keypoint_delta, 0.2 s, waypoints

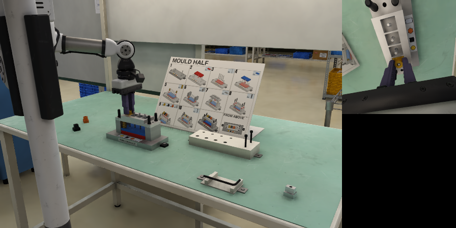R -163 344 1149, 0 100 0, -59 1 -81, 17. Base. Camera 452, -1 30 95, 100 2 0

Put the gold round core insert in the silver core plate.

R500501499506500510494500494 B500500500
